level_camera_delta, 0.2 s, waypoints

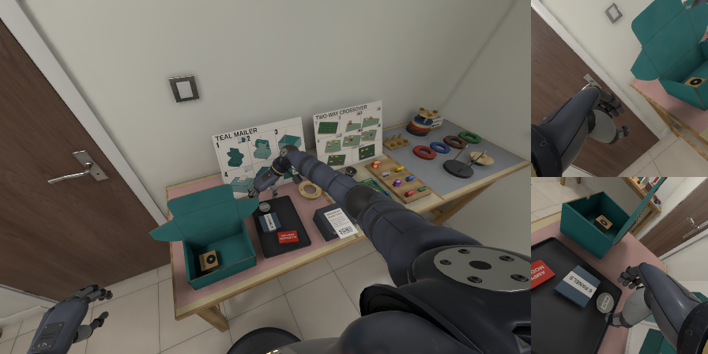R -3 654 497, 0 100 0, -93 0 -37, 66, tips 15 6 124, 21 87 125, 4 87 125, -12 88 121, -27 85 110. L -391 560 100, -6 91 42, 13 42 -90, 24, tips 15 -27 124, 21 -66 126, 4 -66 125, -12 -67 122, -28 -69 109. Base. Camera 737, 0 72 69, 100 0 0

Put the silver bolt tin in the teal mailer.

R502519501500500500493t500503500i500497500m500497500r500497500l499501499 L500500500500500500499m500500500l500500500 B500500500
